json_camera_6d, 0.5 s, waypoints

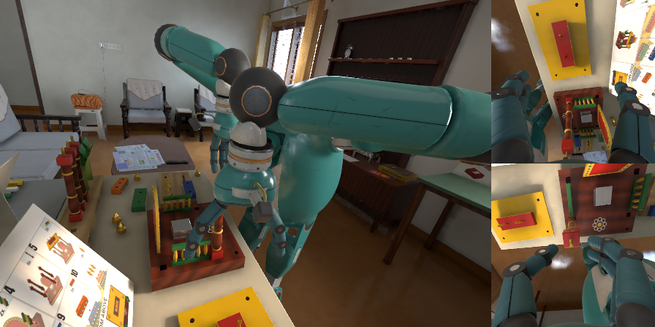R -56 21 547, -13 92 38, -36 -40 84, 44, tips 0 -31 145, 12 30 147, -12 30 146. L -14 134 368, -13 92 38, -97 -3 -26, 126, tips 0 74 145, 12 -73 147, -12 -73 147. Base. Camera 539, 12 -92 -38
{"right": {"position": [-0.056, 0.021, 0.547], "rotation": [-0.926, 0.026, -0.378, -0.356, -0.400, 0.844], "gripper": 0.044, "thumb": [0.000, -0.031, 0.145], "index": [0.012, 0.030, 0.147], "middle": [-0.012, 0.030, 0.146]}, "left": {"position": [-0.014, 0.134, 0.368], "rotation": [0.227, 0.398, -0.889, -0.966, -0.028, -0.259], "gripper": 0.126, "thumb": [0.000, 0.074, 0.145], "index": [0.012, -0.073, 0.147], "middle": [-0.012, -0.073, 0.147]}, "base": [0.000, 0.000, 0.000]}

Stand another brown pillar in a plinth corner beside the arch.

{"right": {"position": [-0.153, -0.033, 0.552], "rotation": [-0.992, -0.112, -0.059, -0.012, -0.384, 0.923], "gripper": 0.061, "thumb": [0.000, -0.040, 0.145], "index": [0.012, 0.039, 0.147], "middle": [-0.012, 0.039, 0.146]}, "left": {"position": [-0.015, 0.135, 0.368], "rotation": [0.227, 0.398, -0.889, -0.966, -0.027, -0.259], "gripper": 0.126, "thumb": [0.000, 0.073, 0.146], "index": [0.012, -0.073, 0.147], "middle": [-0.012, -0.073, 0.147]}, "base": [0.000, 0.000, 0.000]}
